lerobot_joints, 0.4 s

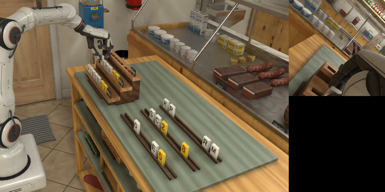R joints -45 10 91 -61 62 45, 594 369 146, 18 -7 -98, 98 2 18, 7, tips 21 51 176, 33 79 178, 9 80 177, -14 60 79, -31 59 72. Torso joints 345. Base. Camera 86 -1033 784, 42 75 -51, 89 -45 6
{"j1.pos": -45.5, "j2.pos": 9.6, "j3.pos": 90.9, "j4.pos": -60.8, "j5.pos": 62.4, "j6.pos": 45.1, "grip.pos": 5, "thumb_x.pos": 20.6, "thumb_y.pos": 51.2, "thumb_z.pos": 176.1, "index_x.pos": 33.5, "index_y.pos": 79.2, "index_z.pos": 178.0, "middle_x.pos": 8.5, "middle_y.pos": 79.5, "middle_z.pos": 177.4, "ring_x.pos": -14.1, "ring_y.pos": 60.4, "ring_z.pos": 79.5, "little_x.pos": -31.3, "little_y.pos": 59.3, "little_z.pos": 72.0, "t1.pos": 345.0, "forward.pos": 0.0, "left.pos": 0.0, "turn_left.pos": 0.0}

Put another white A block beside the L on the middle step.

{"j1.pos": -43.4, "j2.pos": 6.8, "j3.pos": 95.2, "j4.pos": -56.7, "j5.pos": 55.7, "j6.pos": 49.0, "grip.pos": 0, "thumb_x.pos": 22.0, "thumb_y.pos": 69.2, "thumb_z.pos": 170.1, "index_x.pos": 31.8, "index_y.pos": 70.6, "index_z.pos": 175.0, "middle_x.pos": 8.4, "middle_y.pos": 73.4, "middle_z.pos": 175.3, "ring_x.pos": -14.4, "ring_y.pos": 60.5, "ring_z.pos": 79.5, "little_x.pos": -30.5, "little_y.pos": 59.0, "little_z.pos": 71.9, "t1.pos": 344.9, "forward.pos": 0.0, "left.pos": 0.0, "turn_left.pos": 0.0}
